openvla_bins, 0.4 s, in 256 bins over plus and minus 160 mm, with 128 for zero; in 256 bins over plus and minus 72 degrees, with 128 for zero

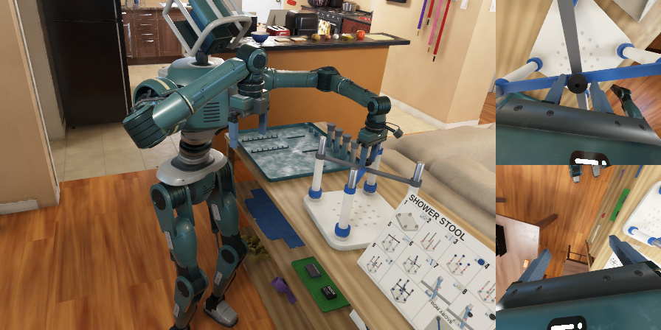R 2 -76 1041, -4 88 48, 63 -35 69, 110. L 434 -18 1406, -4 87 49, -80 27 -54, 46. Base. Camera 909, 4 -88 -48

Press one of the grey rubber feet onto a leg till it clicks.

128 128 128 128 128 128 255 129 91 108 128 128 128 106 128 128 128
